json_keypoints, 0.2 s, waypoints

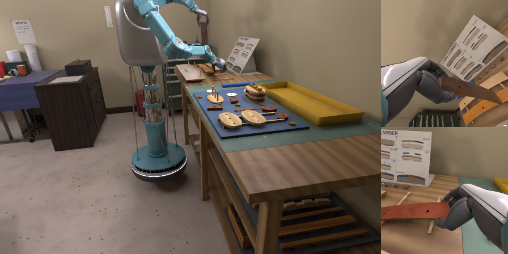R 496 -90 943, 9 60 -80, 99 -16 -1, 38, tips 15 21 124, 22 80 125, 4 68 124. L 469 304 1241, 12 29 -95, -98 -10 -15, 37, tips 15 -19 124, 21 -78 125, 5 -64 121. Base. Camera 79 -1714 1266, 11 90 -41, 99 -14 -5
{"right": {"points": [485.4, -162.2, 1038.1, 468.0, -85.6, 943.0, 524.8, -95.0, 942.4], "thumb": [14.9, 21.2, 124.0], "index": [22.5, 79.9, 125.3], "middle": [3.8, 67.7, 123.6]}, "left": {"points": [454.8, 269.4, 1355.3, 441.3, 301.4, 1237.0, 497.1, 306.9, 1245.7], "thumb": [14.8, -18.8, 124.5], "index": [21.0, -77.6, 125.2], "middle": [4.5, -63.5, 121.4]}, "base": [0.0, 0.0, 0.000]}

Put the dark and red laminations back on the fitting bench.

{"right": {"points": [485.5, -169.4, 1018.0, 475.1, -92.2, 924.2, 516.8, -99.1, 923.5], "thumb": [18.6, 48.2, 116.0], "index": [20.6, 53.1, 119.2], "middle": [4.3, 65.4, 122.7]}, "left": {"points": [454.6, 269.6, 1355.8, 448.5, 302.3, 1238.7, 489.5, 306.4, 1245.1], "thumb": [18.8, -46.9, 117.4], "index": [20.1, -50.6, 118.2], "middle": [4.6, -63.0, 121.1]}, "base": [0.0, -0.1, 0.000]}
